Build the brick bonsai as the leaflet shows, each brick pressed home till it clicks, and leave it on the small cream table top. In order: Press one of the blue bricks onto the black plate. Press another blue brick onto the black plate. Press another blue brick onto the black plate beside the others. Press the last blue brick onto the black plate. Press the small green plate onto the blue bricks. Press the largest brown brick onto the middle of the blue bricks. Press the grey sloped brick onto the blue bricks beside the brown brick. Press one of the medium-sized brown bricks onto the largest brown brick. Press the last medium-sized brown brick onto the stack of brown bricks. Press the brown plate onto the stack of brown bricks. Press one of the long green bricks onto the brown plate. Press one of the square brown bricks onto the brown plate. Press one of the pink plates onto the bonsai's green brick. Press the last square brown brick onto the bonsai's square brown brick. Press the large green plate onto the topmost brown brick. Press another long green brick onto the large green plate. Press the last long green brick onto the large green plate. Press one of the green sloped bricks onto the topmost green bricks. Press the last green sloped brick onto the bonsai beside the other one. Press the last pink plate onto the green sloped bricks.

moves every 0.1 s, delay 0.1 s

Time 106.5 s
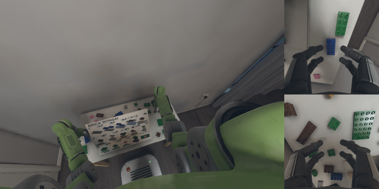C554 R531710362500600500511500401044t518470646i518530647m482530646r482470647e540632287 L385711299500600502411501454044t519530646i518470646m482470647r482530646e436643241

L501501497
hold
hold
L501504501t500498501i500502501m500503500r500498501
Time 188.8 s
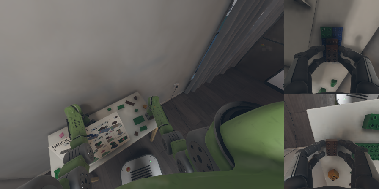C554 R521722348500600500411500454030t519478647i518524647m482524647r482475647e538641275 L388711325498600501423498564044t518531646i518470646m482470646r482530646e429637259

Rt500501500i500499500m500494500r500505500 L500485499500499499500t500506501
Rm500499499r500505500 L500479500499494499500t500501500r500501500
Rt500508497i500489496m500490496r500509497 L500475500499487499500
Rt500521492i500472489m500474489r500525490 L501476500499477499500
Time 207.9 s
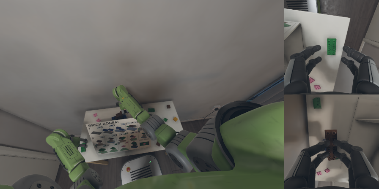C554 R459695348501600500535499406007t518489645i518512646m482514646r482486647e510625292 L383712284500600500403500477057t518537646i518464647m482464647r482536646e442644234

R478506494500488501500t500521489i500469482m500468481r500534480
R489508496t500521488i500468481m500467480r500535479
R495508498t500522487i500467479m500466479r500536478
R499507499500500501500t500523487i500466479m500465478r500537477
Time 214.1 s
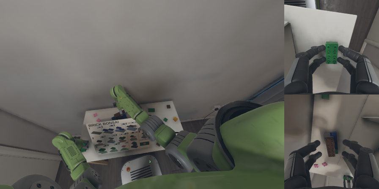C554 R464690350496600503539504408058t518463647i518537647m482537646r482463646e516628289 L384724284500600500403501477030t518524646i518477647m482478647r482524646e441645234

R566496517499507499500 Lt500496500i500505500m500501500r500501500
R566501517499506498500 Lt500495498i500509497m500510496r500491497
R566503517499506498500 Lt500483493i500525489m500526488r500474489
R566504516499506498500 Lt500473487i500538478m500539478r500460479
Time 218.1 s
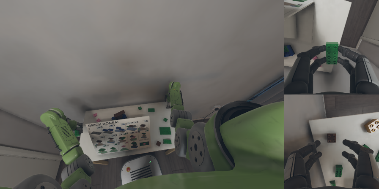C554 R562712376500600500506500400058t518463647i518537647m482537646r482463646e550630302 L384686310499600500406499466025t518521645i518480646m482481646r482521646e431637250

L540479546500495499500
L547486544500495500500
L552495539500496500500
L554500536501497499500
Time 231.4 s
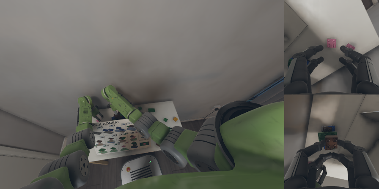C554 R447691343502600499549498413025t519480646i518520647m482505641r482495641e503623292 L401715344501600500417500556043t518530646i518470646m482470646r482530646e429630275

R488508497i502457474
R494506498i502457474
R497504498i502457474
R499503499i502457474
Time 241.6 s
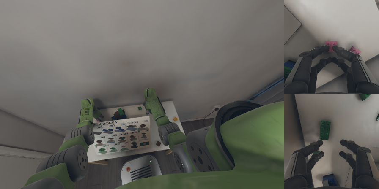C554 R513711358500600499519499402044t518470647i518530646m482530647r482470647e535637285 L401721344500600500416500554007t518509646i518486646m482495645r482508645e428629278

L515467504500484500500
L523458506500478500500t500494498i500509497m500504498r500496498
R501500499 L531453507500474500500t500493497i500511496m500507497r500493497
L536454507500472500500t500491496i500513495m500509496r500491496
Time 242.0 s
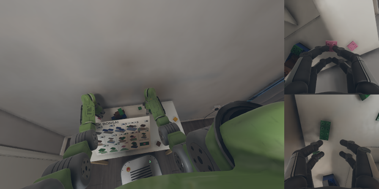C554 R513711358500600499519499402044t518470647i518530646m482530647r482470647e535637285 L410705347499600500404499527007t518509646i518486646m482495644r482508645e434632273

L541457507499471499500t500490495i500515494m500510495r500490495
L545464507499470499500t500489495i500516493m500511494r500489495
R500499499 L550472508499470500500i500517493m500512494r500488494
L551483508499472500500
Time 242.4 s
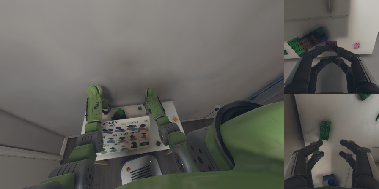C554 R513711358500600499519499402044t518470647i518530646m482530647r482470647e535637285 L429690350499600500401499484007t518508646i518486646m482496644r482507644e441631274

L547495507500476499500
L539504505500481499500m500511495r500489495
L530508504500486499500
L520508502500491500500
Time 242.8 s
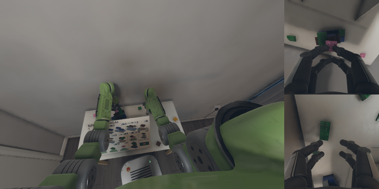C554 R513711358499600499519500402044t518470647i518530646m482530647r482470647e534637285 L446690353500600499410499456007t518509646i518486646m482496644r482507644e447631276

L512507501500494500500t500491496i500513494m500508496r500492496
L507505500t500495498i500508497m500503499r500497499
L504503499501499499500t500496499i500506498m500501500r500499500
L502502499
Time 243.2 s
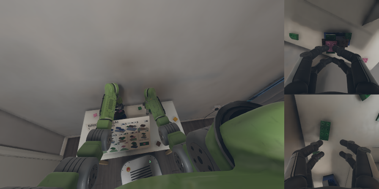C554 R513711358499600499519499402044t518470647i518530646m482530647r482470647e534637285 L450693353500600500413500451007t518509646i518486646m482495645r482508645e449631276

Lt500496498
L500500499500500500500t500497498i500505498m500501499r500499499
Li500504498m500500499
L500499499t500498499r500500499
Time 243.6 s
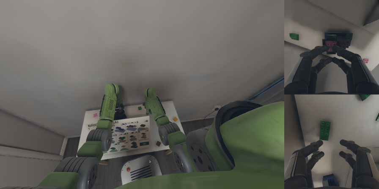C554 R513711358499600499519499402044t518470647i518530646m482530647r482470647e534637285 L450694354500600500413500451007t518509646i518486646m482495645r482509645e449631276

Lt500496499i500506498m500502499r500498499
Lt500495498i500508497m500504498r500496498
Lt500494497i500509496m500506498r500494498
Lm500505498r500495498
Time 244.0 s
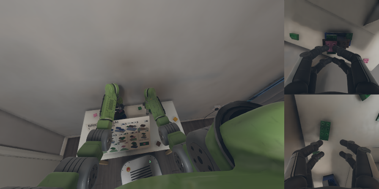C554 R513711358499600499519499402044t518470647i518530646m482530647r482470647e534637285 L450693354500600500413500451007t518509646i518485646m482495644r482508644e449631276

Li500509497r500496499
hold
hold
L499499499
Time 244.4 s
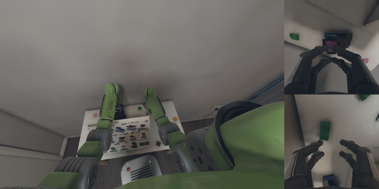C554 R513711358499600499519499402044t518470647i518530646m482530647r482470647e534637285 L450693354500600500413500451007t518508646i518485646m482495644r482508645e449631276

L498500501499499501500
L498502501
L499503500
L500504499
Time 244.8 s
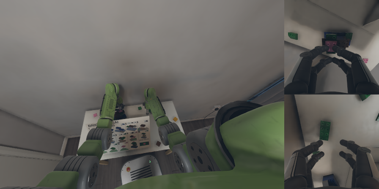C554 R513711358499600499519499402044t518470647i518530646m482530647r482470647e534637285 L449694354499600499413498451007t518508646i518485646m482495644r482508645e449630277

L500505499
L500505498
L500505497
L499507496t500493497i500511495m500506497r500493497
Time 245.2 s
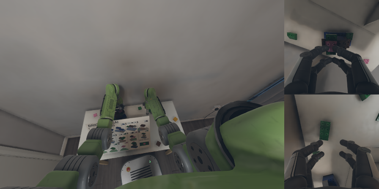C554 R513711359499600499519500402044t518470647i518530646m482530647r482470647e534637285 L450696355499600499413499451007t518509646i518486646m482495644r482508645e449630278

L499509496t500491496i500514494m500509496r500490496
L500510495t500489495i500517492m500512494r500488494
L500510495t500486494i500521491m500515492r500485492
L500513494t500484492i500524489m500518490r500482490
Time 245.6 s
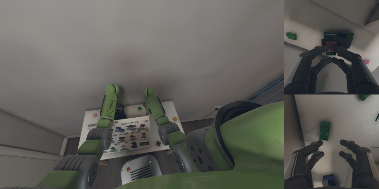C554 R513711359499600499519500402044t518470647i518530646m482530647r482470647e534637286 L449697355499600499413499450007t518509646i518486645m482496644r482507644e449631278

L500515493t500483491i500526487m500520488r500481489
L500517492
L500519491t500482491r500480489
L500522491t500480490i500529485m500522486r500477487
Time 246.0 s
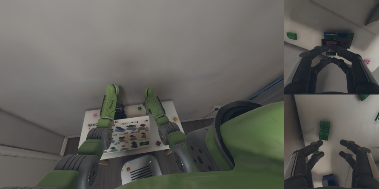C554 R513711359499600500519500402044t518470647i518530646m482530647r482470647e534637287 L449697355500600500413500450007t518509645i518485645m482496644r482507644e448631279

L500500500500500500500t500477488i500533482m500526483r500474484
L499500499
L499500501501500501500t500477487r500473483
Li500534481
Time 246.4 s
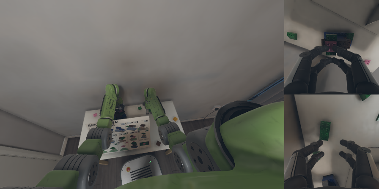C554 R513711359499600499519499402044t518470647i518530646m482530647r482470647e534637285 L449696354500600499413499450007t518508646i518485646m482497643r482507644e449630277

hold
hold
L500500497t500478488i500532482m500525484r500475485
L500500497499500500500t500480489i500530484m500522486r500477487
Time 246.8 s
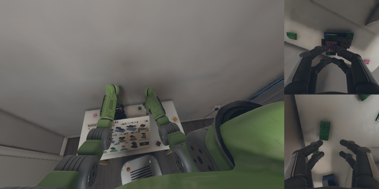C554 R513711358499600499519500402044t518470647i518530646m482530647r482470647e534637285 L449697354499600499413499450007t518508646i518485646m482497643r482506644e449631277

Lt500482490i500528486m500521488r500479488
R500500499 Lt500483491i500526487m500519489r500481489
Lt500485493i500523490m500516492r500484492
Lt500484492i500524489m500518490r500482491
Lm500517490r500483491
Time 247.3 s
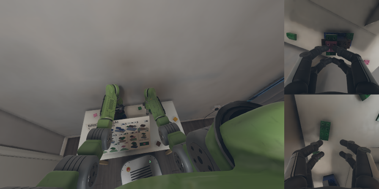C554 R513711358499600499519500402044t518470647i518530646m482530647r482470647e534637285 L450696354500600499413499450007t518508646i518486646m482496644r482507644e449631277

L499499499t500494496i500513494m500506496r500493496
Lt500513500i500494499m500484501r500514501
L500498499t500525501i500480501m500469503r500528503
L500497499t500528501i500475501m500469503r500528503
L500495499i500481502r500520502
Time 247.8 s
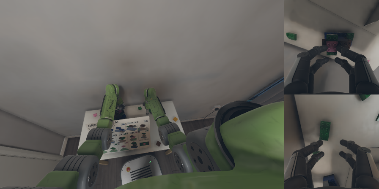C554 R513711358499600499519499402044t518470647i518530646m482530647r482470647e534637285 L450696354500600498413499450042t518530647i518472646m482473646r482528647e449631277

L500493499t500507500
L500489499501500500500i500498500
L500486499501499500500
L500487499501496500500
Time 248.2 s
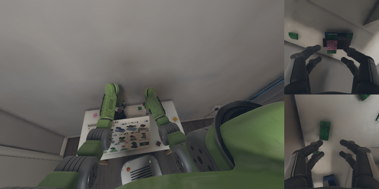C554 R513711358499600499519499402044t518470647i518530646m482530647r482470647e534637285 L450692354500600500413499450057t518537647i518464647m482464646r482536647e449631277

L501490498500490500500
L503493497500481500500
L504494498500474500500
L505496497500468500500
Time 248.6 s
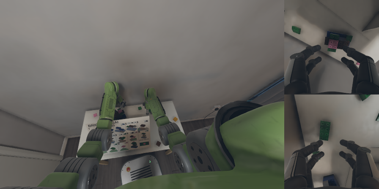C554 R513711358499600499519499402044t518470647i518530646m482530647r482470647e534637285 L451689354500600500429499430057t518537647i518464647m482464646r482536647e449631276

L505496497501464500500
L506498497501463500500
L506499496500465499500
L506499497500470499500
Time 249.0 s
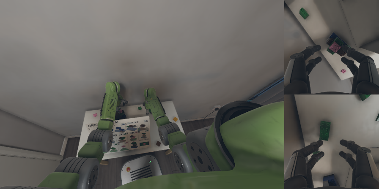C554 R513711358499600499519500402044t518470647i518530646m482530647r482470647e534637285 L453688353500600500474500403057t518537647i518464647m482464646r482536647e450632275

L506500497500475500500
L506500497500482500500
L506500496500489500500
L504499497500495500500
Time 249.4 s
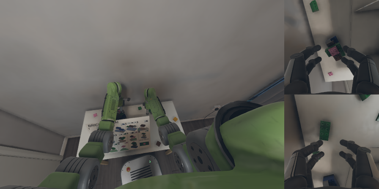C554 R513711358499600499519499402044t518470647i518530646m482530647r482470647e534637285 L456688352500600500502500400057t518537647i518464647m482464646r482536647e451632275

hold
hold
hold
B499498496
B495494485
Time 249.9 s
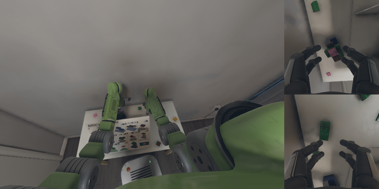C554 R513711358499600499519499402044t518470647i518530646m482530647r482470647e535637285 L456688352500600500503500400057t518537647i518464647m482464646r482536647e452632275

B489488470
B482481455
L505498497 B478476442
B475473433
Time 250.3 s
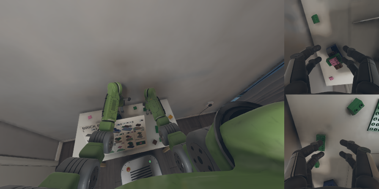C554 R515711357500600499519499402044t518470647i518530646m482530647r482470647e540637282 L458688351501600500503500400057t518537647i518464647m482464646r482536647e457632274

B473471429
B473471430
B474474434
B478477442
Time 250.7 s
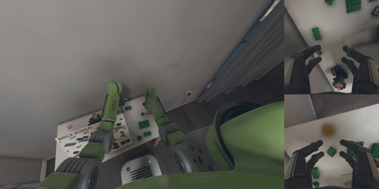C554 R512711358499600499519499402044t518470647i518530646m482530647r482470647e536637283 L456688351500600500503500400057t518537647i518464647m482464646r482536647e453632274

B483482453
B488487467
B494494484
hold
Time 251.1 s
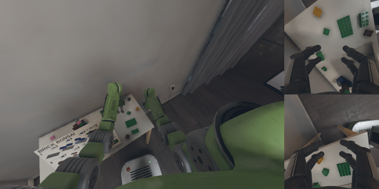C554 R512711359499600499519500402044t518470647i518530646m482530647r482470647e533637286 L455688352500600500503500400057t518537647i518464647m482464646r482536647e450632275

hold
hold
hold
hold
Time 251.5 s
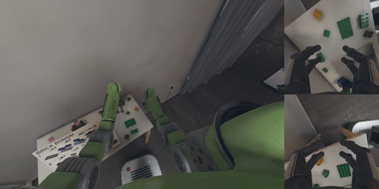C554 R513711358500600499519499402044t518470647i518530646m482530647r482470647e536637284 L457689352500600500503500400057t518537647i518464647m482464646r482536647e452632274

hold
hold
hold
hold
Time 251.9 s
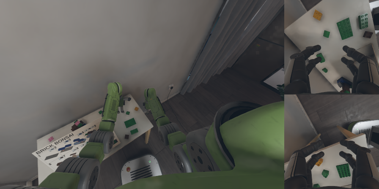C554 R513711358499600499519500402044t518470647i518530646m482530647r482470647e534637285 L456688352500600500503500400057t518537647i518464647m482464646r482536647e451632275

hold
L501500491
L503500481
L505502466500501500500
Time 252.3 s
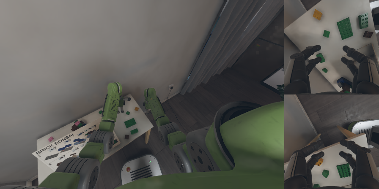C554 R513711358499600499519499402044t518470647i518530646m482530647r482470647e535637284 L457689349500600500503500400057t518537647i518464647m482464646r482536647e451634271

L506503454500503500500
L507506443500504500500
L508509438500505500500
L508515438499506500500
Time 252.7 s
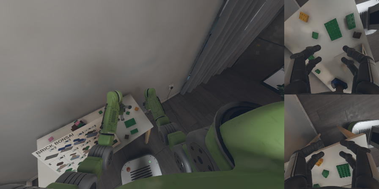C554 R513711358499600499519499402044t518470647i518530646m482530647r482470647e534637285 L459690330500600501499501400057t518537647i518464647m482464646r482536647e451643250

L508521442499507500500
L506529453499506500500
L505533467499504500500
L503531481499503500500
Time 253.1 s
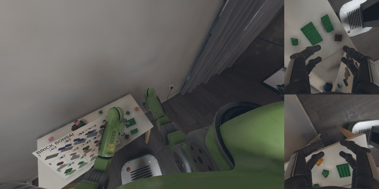C554 R513711359499600499519500402044t518470647i518530646m482530647r482470647e534637286 L462700308500600500490500401057t518537647i518464647m482464646r482536647e449647231

L502525490
L500518496
L500512498
L500507498
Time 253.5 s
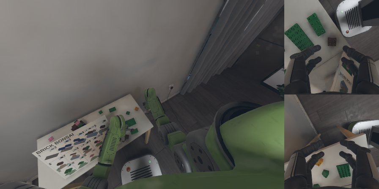C554 R513711359499600499519499402044t518470647i518530646m482530647r482470647e534637285 L463710304500600499488499401057t518537647i518464647m482464646r482536647e448647229

L500504499
hold
hold
hold
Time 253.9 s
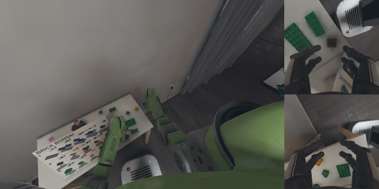C554 R513711359499600499519500402044t518470647i518530646m482530647r482470647e534637286 L463712304500600500488500401057t518537647i518464647m482464646r482536647e448647229

L500506499t500495500i500505500m500505500r500495500
L500513499
L501518498t500495500i500505500m500505500r500495500
L501519498t500499500i500501500m500501500r500499500
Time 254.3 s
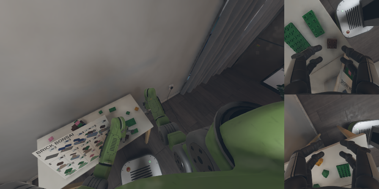C554 R513711359499600499519500402044t518470647i518530646m482530647r482470647e534637285 L463717304500600499488499401048t518532647i518468647m482468646r482532647e448648229

L500517499t500492499i500512498m500511498r500488498
L500514500t500498500i500502500m500502500r500497500
L500508499t500493499i500509499m500509499r500490498
Lt500502501i500497501m500498501r500503501
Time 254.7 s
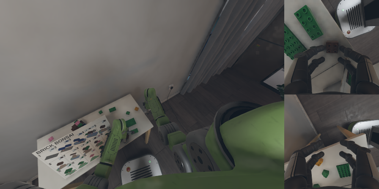C554 R513711359499600499519499402044t518470647i518530646m482530647r482470647e534637285 L463723304500600499488499401038t518527646i518474646m482473646r482526646e448648230

L500500499t500502500
Lr500505501
Lt500497500i500503500m500503500r500497500
Lt500490500i500510500m500509500r500490500
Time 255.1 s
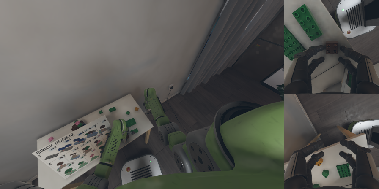C554 R513711359499600499519500402044t518470647i518530646m482530647r482470647e534637285 L463723304500600500488500401040t518529646i518472647m482472647r482528647e448648230

L500500499t500488500i500512500m500512500r500487500
L500501499t500488500i500512500m500512500r500488500
Lt500495498i500508497m500506498r500493497
Lt500484492i500525488m500519490r500481489
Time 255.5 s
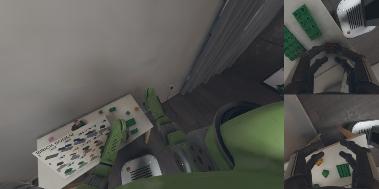C554 R513711359499600499519500402044t518470647i518530646m482530647r482470647e534637286 L463723304500600500488500401027t518521648i518478648m482485646r482514646e448648230

Lt500474486i500539478m500530481r500469480
Lt500471485i500541476m500529481r500471481
Lt500469485i500542476m500525485r500476486
hold
hold
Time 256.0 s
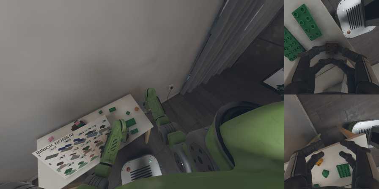C554 R513711359499600499519500402044t518470647i518530646m482530647r482470647e534637285 L463724304500600500488500401024t518520646i518479646m482494641r482504640e448648230

hold
L501491501
L502481505501499500500
L504468513500497500500
L505458521500495500500
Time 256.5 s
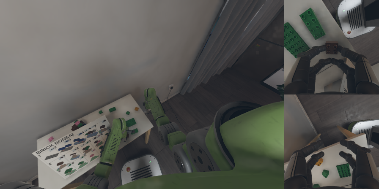C554 R513711359499600499519500402044t518470647i518530646m482530647r482470647e534637286 L464716307500600500490500401024t518520646i518479646m482494641r482504641e449648231

L503450530500493500500
L500448536499491500500
L494448540499490500500
L489450540500490500500
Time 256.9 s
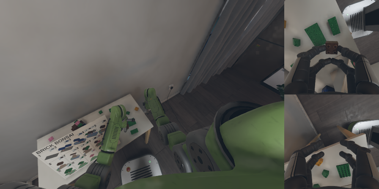C554 R513711359499600499519499402044t518470647i518530646m482530647r482470647e534637285 L463695321500600500502500400024t518520646i518479646m482494641r482504641e451644246

L480452539500489500500
L472455537499488500500
L463459534500487500500
L456464530500486500500
